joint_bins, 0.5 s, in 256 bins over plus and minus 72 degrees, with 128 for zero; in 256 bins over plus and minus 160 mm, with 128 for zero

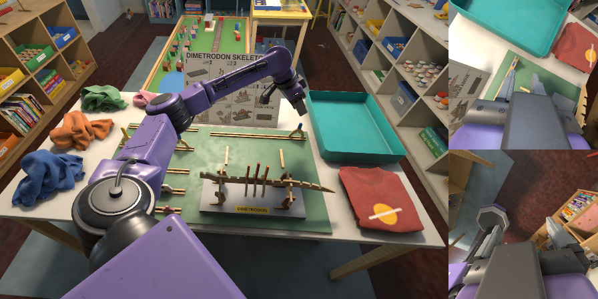R joints 153 6 -54 80 47 -94 -27, 416 -568 379, 0 0 -100, 0 -100 0, 94. L joints 71 49 120 70 -72 -82 11, 689 308 201, 43 -33 -84, -49 -86 9, 35. Torso joints 724. Base. Head 47 50. Camera 102 57 675, 43 47 -77, 74 -68 0

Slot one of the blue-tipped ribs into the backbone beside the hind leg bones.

128 128 128 128 128 128 128 255 123 106 132 84 137 142 64 94 128 128 128 128 128 128
